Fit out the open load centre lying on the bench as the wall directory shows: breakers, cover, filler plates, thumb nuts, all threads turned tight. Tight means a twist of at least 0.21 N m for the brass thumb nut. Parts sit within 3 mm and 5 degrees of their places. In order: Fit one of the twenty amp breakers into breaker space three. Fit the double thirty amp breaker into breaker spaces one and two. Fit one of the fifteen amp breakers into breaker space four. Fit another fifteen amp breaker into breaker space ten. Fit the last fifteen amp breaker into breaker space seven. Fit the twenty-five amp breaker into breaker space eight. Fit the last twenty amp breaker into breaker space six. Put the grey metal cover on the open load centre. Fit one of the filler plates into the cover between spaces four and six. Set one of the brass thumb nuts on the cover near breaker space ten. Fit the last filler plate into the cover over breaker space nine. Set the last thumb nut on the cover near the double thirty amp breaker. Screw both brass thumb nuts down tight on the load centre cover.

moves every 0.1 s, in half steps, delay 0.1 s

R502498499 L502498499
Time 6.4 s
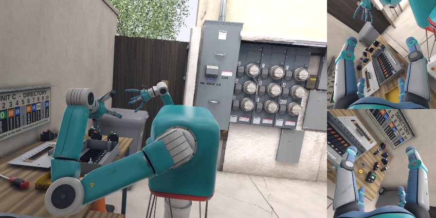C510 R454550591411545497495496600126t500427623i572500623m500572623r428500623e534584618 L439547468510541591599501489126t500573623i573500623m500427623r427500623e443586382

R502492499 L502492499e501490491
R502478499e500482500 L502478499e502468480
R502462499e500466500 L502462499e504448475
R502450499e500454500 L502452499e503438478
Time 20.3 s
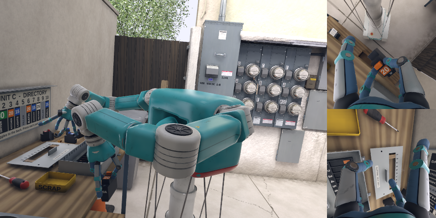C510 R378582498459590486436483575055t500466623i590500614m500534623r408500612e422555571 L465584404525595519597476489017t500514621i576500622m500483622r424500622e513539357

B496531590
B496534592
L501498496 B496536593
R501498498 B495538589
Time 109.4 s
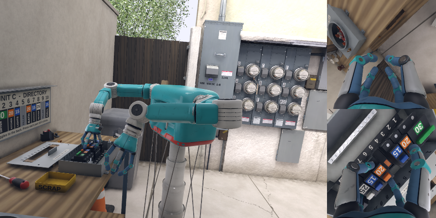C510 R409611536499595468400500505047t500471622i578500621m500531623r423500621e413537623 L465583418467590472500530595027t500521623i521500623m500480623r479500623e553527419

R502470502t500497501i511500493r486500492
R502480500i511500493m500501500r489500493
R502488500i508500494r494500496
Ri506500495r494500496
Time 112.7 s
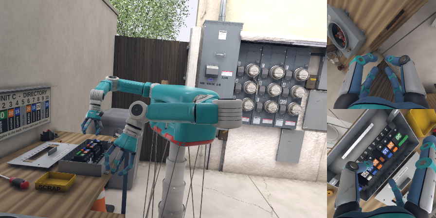C510 R409592536499595469400500505052t500467623i596500609m500533623r403500608e413526625 L465583418467590472500530595027t500521623i521500623m500480623r479500623e554527419

B498500519
B497500527
R504496501 L504496501 B496501533
L504498499 B495502540
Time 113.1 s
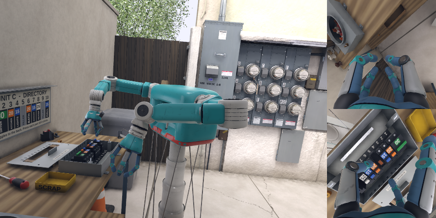C510 R412592531500595468400500499052t500467623i596500609m500533623r403500608e410526618 L474583416469590470495530595027t500521623i521500623m500480623r479500623e564527422

B494504547
R501498498 B494505553
B493506560
L502498500 B492508568
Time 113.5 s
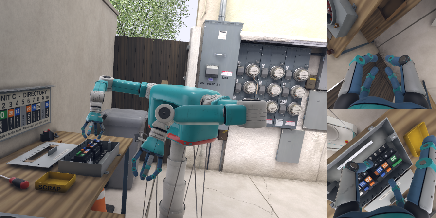C510 R419592517504595469401500486052t500467623i596500609m500533623r403500608e405526603 L496583412473590466482530594027t500521623i521500623m500480623r479500623e585527431

B492510575
R502496500 B492512582
B491514586
L500498500 B491515591
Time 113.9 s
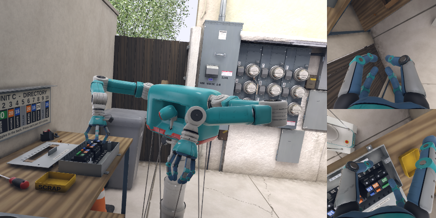C510 R429592503509595470405500470052t500467623i596500609m500533623r403500608e402526587 L522583411479590462467530590027t500521623i521500623m500480623r479500623e605527442

B491518595
L502498498 B490520595
B489523596
R500498500 B489525600
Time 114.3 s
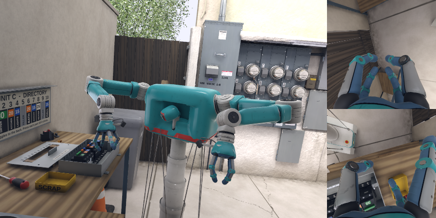C510 R450592482517595473415500447052t500467623i596500609m500533623r403500608e402526552 L564583417489590458445530578027t500521623i521500623m500480623r479500623e638527473

B490528600
R503498499 B490531598
B489533592
B489536586
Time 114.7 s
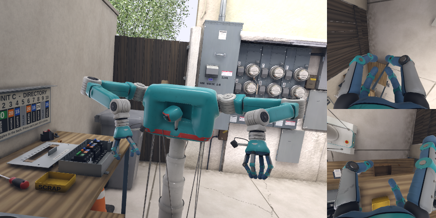C510 R475592466523595479432500427052t500467623i596500609m500533623r403500608e410526523 L601583432500590456427530561027t500521623i521500623m500480623r479500623e658527504

B489539589
B489541585
B489544576
B490546574
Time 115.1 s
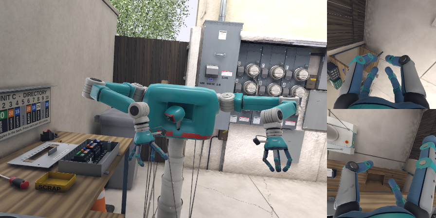C510 R498592458527595484449500414052t500467623i596500609m500533623r403500608e422526501 L628583452509590457416530545027t500521623i521500623m500480623r479500623e669527534

B491548574
B492550570
B493552568
B496553566
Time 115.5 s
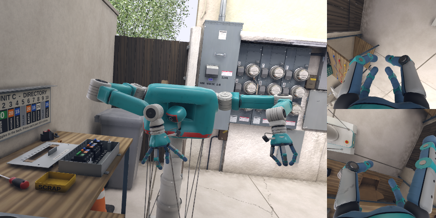C510 R513592456529595488461500408052t500467623i596500609m500533623r403500608e432526489 L643583469515590459410530533027t500521623i521500623m500480623r479500623e672527555

B500555560
B502556549
R502500499 B505557521
L492498495 B506558496
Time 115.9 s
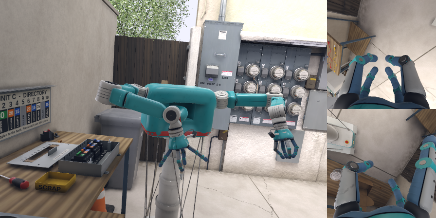C510 R532592456530595493477500403052t500467623i596500609m500533623r403500608e446526475 L659583489521590462406530518027t500521623i521500623m500480623r479500623e673527577

L493494500 B504559487
R498496504 L498496501 B494560482
R497496502 B478557500
B466554511
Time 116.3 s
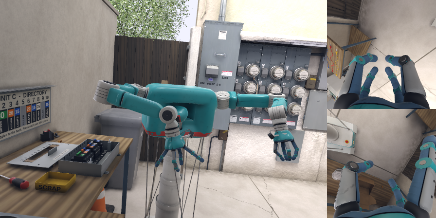C510 R523593458530595491470501405052t500467623i596500609m500533623r403500608e437526488 L651584482519590461408530524027t500521623i521500623m500480623r479500623e672527571

B456553505
B448551499
B443550495
B442548495
